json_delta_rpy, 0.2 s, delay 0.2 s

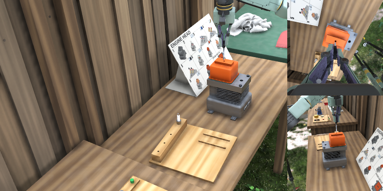R 653 59 346, 0 0 -100, -75 -66 0, 7. Base. Camera -440 1065 1088, 73 -39 -56, -53 -84 -11

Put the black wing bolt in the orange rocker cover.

{"arm": {"grip": 0.00}}
